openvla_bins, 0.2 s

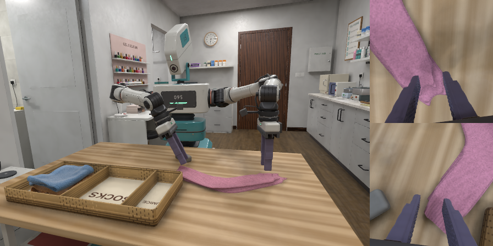R -5 145 863, 45 88 11, -15 19 -97, 39. L 299 153 791, 3 98 19, 12 -19 97, 40. Base. Camera 1137, -3 -98 -19

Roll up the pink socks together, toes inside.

108 109 136 129 126 135 79 139 112 132 128 99 126 75 128 128 128
